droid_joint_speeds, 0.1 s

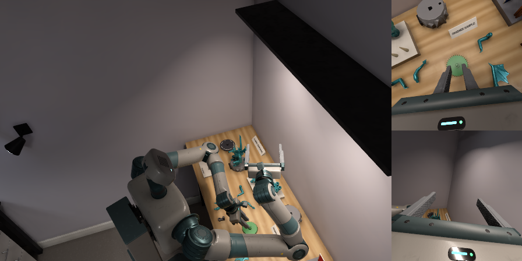R joints 61 28 -5 141 -115 89 25, 541 -122 594, 69 71 -9, 72 -69 6, 128. L joints 68 5 -99 122 -140 89 79, 425 -137 71, 34 -26 -90, -62 -79 -1, 32. Torso joints 775. Base. Camera -131 -753 1611, 34 63 -69, 81 -57 -12

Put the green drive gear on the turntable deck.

[0.00, 0.00, 0.00, 0.00, 0.00, 0.00, 0.00, 0.00, -0.11, -0.02, -0.09, -0.24, -0.13, -0.18, -0.11, 0.75, 0.000, 0.000, 0.000, 0.00]
